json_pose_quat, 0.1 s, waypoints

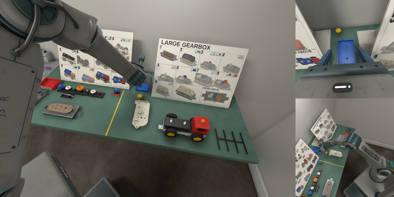R 682 266 66, 61 40 -69, 54 -84 0, 85. Camera 266 -128 550, 51 42 -75, 67 -74 5
{"arm": {"position": [0.682, 0.266, 0.066], "rotation": [0.111, -0.880, -0.261, -0.381], "gripper": 0.085}}

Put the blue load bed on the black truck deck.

{"arm": {"position": [0.685, 0.267, 0.059], "rotation": [0.112, -0.878, -0.269, -0.379]}}
